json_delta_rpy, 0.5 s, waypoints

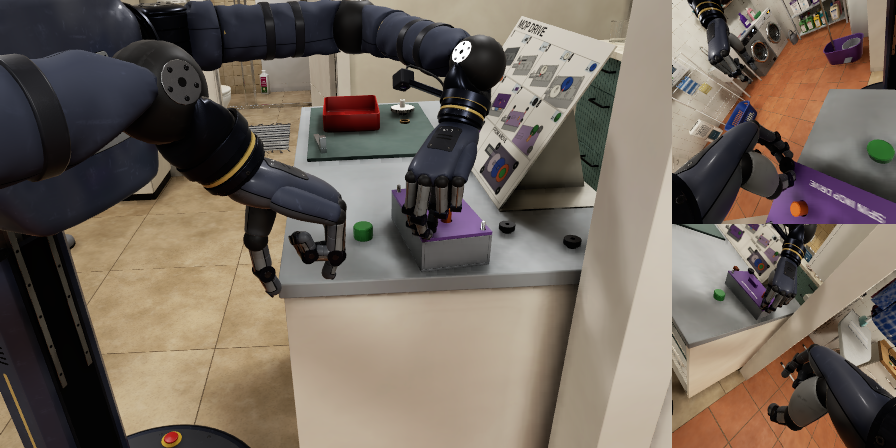R 453 -107 1006, 0 0 -100, 69 72 0, 27, tips 15 17 124, 15 75 125, 6 43 74, -10 41 66, -21 39 59. L 524 143 951, -1 1 -100, 23 97 1, 16, tips 14 -31 124, 23 -61 125, 6 -62 125, -10 -40 63, -21 -40 58. Base. Camera 655 -511 1286, -33 83 -45, 93 35 -4

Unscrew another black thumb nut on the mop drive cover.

{"right": {"position": {"x": -1.0, "y": 0.4, "z": 0.2}, "rotation": {"roll": 0.0, "pitch": -0.1, "yaw": 0.0}, "thumb": {"thumb_x": -0.1, "thumb_y": 0.1, "thumb_z": 0.0}, "index": {"index_x": 0.0, "index_y": -0.2, "index_z": 0.0}, "middle": {"middle_x": 0.0, "middle_y": 0.3, "middle_z": -0.2}, "little": {"little_x": 0.4, "little_y": -0.8, "little_z": -0.5}}, "left": {"position": {"x": -1.9, "y": -0.5, "z": 1.0}, "rotation": {"roll": -0.6, "pitch": -0.2, "yaw": 47.3}, "grip": 0.01, "thumb": {"thumb_x": 3.3, "thumb_y": -19.2, "thumb_z": -5.8}, "index": {"index_x": -1.1, "index_y": 8.6, "index_z": -3.0}, "middle": {"middle_x": -1.0, "middle_y": 10.7, "middle_z": -4.9}, "ring": {"ring_x": 0.1, "ring_y": 0.1, "ring_z": -4.5}, "little": {"little_x": 0.6, "little_y": -0.4, "little_z": -4.1}}, "base": {"forward": 0.0, "left": -0.1, "turn_left": 0.0}}
